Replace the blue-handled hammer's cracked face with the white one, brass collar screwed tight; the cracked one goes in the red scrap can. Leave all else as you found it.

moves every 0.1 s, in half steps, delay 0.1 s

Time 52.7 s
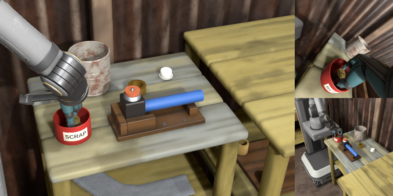C536 R462658445500600500502500600017t513519604i513559606m505537553e412555405

hold
Rm500499503
Ri500501500m500500505
Rm500500505
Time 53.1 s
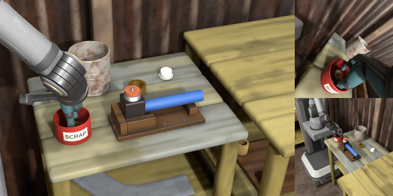C536 R462658445500600500502500600019t513517604i513560606m505537554e412555405

Rm500500505
Rm500500505
Ri499501500
Rm500500502
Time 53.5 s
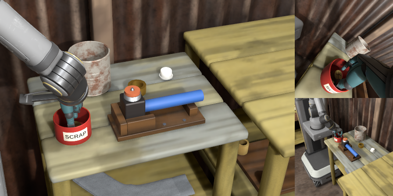C536 R462658445500600500502500600019t513517604i513561606m505537561e412555405

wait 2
R500484500
R503466503
R514444514
R529434530500502500500
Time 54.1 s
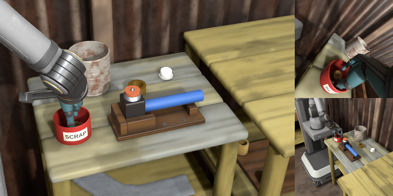C536 R462656445500600500502500600020t513517604i512562606m505537562e410555404

R554442559
R576456582501504501500
R591474601501506501500
R599484610
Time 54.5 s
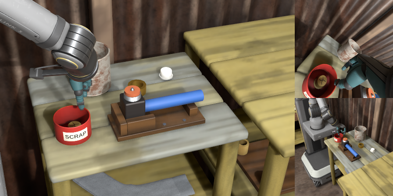C536 R467648450500600500503500600020t513517604i512562606m505537562e411555405

R602492613501506499500
R602496616501506499500
R602500616501506499500
R602504613501508499500
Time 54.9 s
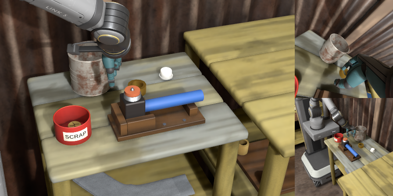C536 R484645469499600500506501600020t513517604i512562606m505537562e426559411

R602508613
R602514613501506499500e579582577
R598520608501506499500e575596581
R592526603501506499500
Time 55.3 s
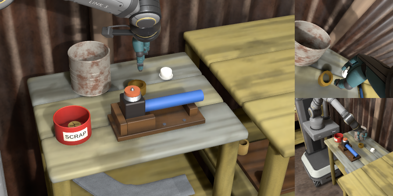C536 R500646487499600500509500600020t513517604i512562606m505537562e440570422

R573532580
R551532556500504497500
R528526532
R514514514
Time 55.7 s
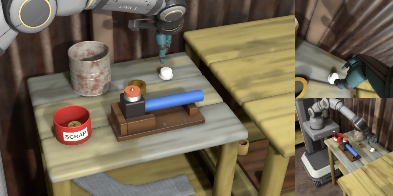C536 R512650501499600500511501599020t513517604i512562606m505537562e450585432

hold
hold
hold
hold
Ri500501500m500500501
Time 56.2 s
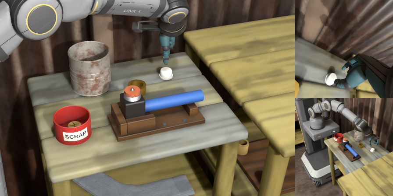C536 R514652503500600500512500599020t513517604i512562606m505537562e451588434

Rt499494501i501508501m499501510
Rt499484501i503516501m498509527
Rt500477499i506522499m499533539
Rt500479498i505517498m500549531
Ri505511498m502540515
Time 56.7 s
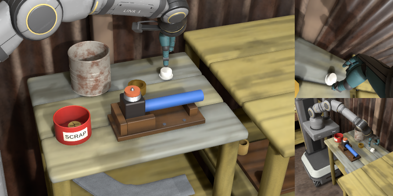C536 R514652503500600500512500599037t512507606i514574607m504540582e451588434

Rm502524502
Rm501510499
Rm500505500
hold
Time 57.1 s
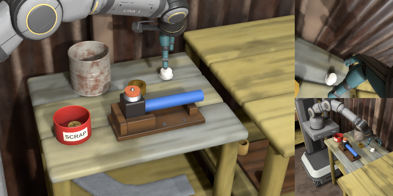C536 R514652503500600500512500599081t512490603i520589604m505587605e451588434

R501508499t500509501i500495501m500493500
R501524499t500515501i500489501m500488500
R500542497t500514501i500487501m500488500
R500552497t500511500i500489500m500488500
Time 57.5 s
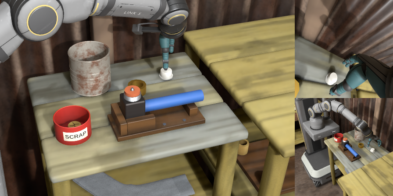C536 R514654503500600500512500599067t513501605i520580606m505581605e451589434

R500552497t500504500i500491500m500494500
R500544497t500504500i500497500m500495500
R500532497i500497500m500496500
Rt500505500i500500499m500498500
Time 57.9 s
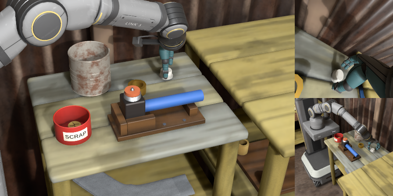C536 R514662503500600500512500599051t513508605i520571606m505572605e452591434

R501508499t500501500m500498500
Rt500504500i500498500m500497500
Rt500499500i500499500m500499500
hold
hold
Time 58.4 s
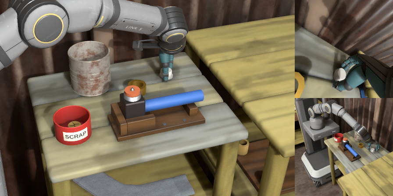C536 R514664503500600500512500599045t513511605i520570605m505569605e453592434

Rt500505500i500494500m500494500
R500498500t500511500i500489500m500488500
Rt500511500i500488500m500488500
Rt500511500i500488500m500488500
Rt500510500i500495500m500494500
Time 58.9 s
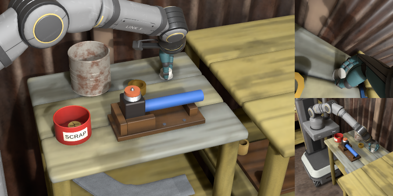C536 R514664503500600500512500599028t513518605i520560605m505559606e453592434

Rt500504499i500499500m500499499
Rt501512496i499496498m500496497
Rt502518494i498492498m500492496
R500500500t502520493i498490497m500490496
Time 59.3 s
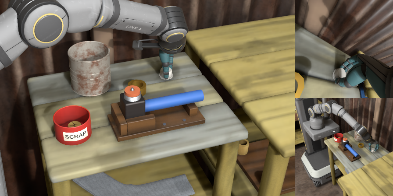C536 R514664503500600500512500599023t512521605i520557605m505556605e453592434

R500496500t502520493i498489497m500489496
R500484500t502520494i499488497
R499464496m499489496
R495434486
